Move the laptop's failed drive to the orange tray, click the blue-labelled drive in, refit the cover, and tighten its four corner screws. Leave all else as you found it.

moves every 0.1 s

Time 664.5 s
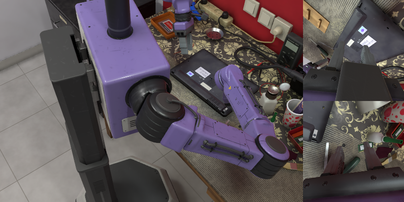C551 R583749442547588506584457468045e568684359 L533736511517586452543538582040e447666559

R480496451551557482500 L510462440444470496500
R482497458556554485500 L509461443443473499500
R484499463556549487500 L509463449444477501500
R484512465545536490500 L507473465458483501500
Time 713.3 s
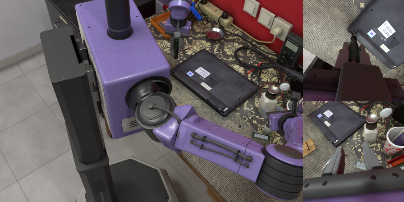C551 R598728430492558581599500510042e560648331 L522733515499600500592500461023e453661560

L500502501500584499500
L500502501500584499500
L500502501500580500500
L501502500500560500500
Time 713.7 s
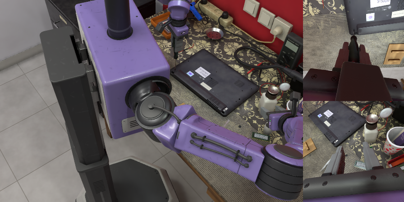C551 R598728430492558581599500510042e560648331 L522733515500600500529500404023e453661560

hold
hold
L500502500
hold
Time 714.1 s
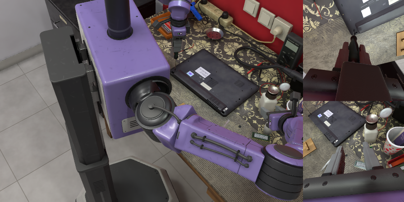C551 R598728430492558581599500510042e560648331 L522733515500600500509500400023e453660560

hold
hold
L500499500499500500500
L500496500499496500500
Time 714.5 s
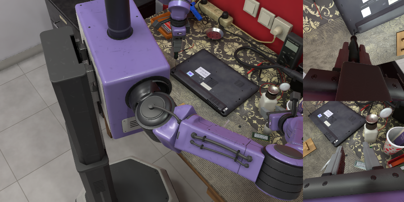C551 R598728430492558581599500510042e560648331 L522733515500600500508500400023e453660560

L500496500499475500500
L500496500500451500500
L500498499500431500500
L500499499500421500500
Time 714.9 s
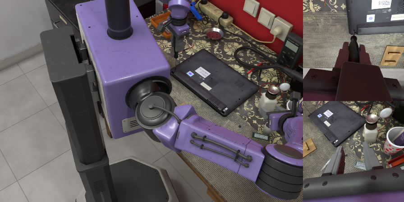C551 R598728430492558581599500510042e560648331 L522732515500600499554500416023e453660560

L500500499500418501500
L500500500500417501500e499504499
L500500500500416501500
L500500499500416500500
